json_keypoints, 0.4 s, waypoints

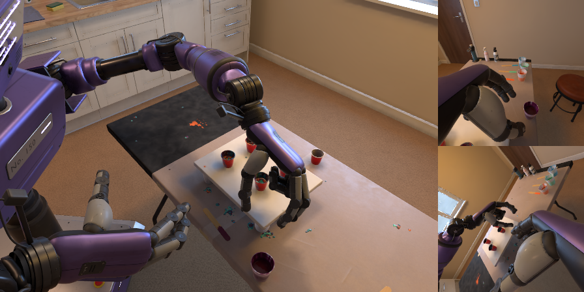R 649 -252 1059, -1 96 -27, 91 -11 -41, 168, tips 26 -18 216, 37 182 218, 7 183 219, -22 184 213, -49 181 180. L 940 -159 911, -20 -49 -85, -94 35 1, 79, tips 27 -29 218, 41 -134 219, 11 -134 219, -18 -70 116, -37 -68 104. Camera 869 -695 1617, -7 75 -66, 100 9 -1
{"right": {"points": [649.9, -367.2, 1090.7, 563.6, -241.7, 1097.2, 733.8, -261.5, 1019.9], "thumb": [26.2, -18.5, 216.2], "index": [36.9, 182.3, 218.3], "middle": [6.9, 183.1, 219.3], "ring": [-21.9, 183.8, 212.8], "little": [-49.1, 180.7, 180.0]}, "left": {"points": [963.8, -99.5, 1013.0, 894.0, -141.6, 912.0, 986.7, -176.1, 910.7], "thumb": [26.5, -29.2, 217.7], "index": [41.3, -134.3, 219.3], "middle": [10.7, -134.4, 219.0], "ring": [-17.5, -70.3, 115.6], "little": [-37.3, -68.4, 104.3]}}

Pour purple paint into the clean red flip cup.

{"right": {"points": [650.2, -367.5, 1090.7, 563.6, -242.3, 1097.7, 734.0, -261.1, 1020.6]}, "left": {"points": [990.8, -156.8, 989.3, 920.3, -184.2, 883.7, 1008.8, -229.3, 883.1], "thumb": [26.5, -28.3, 217.9], "index": [41.4, -134.1, 219.5], "middle": [10.8, -134.7, 219.2], "ring": [-17.1, -70.0, 115.9], "little": [-36.5, -68.1, 103.9]}}
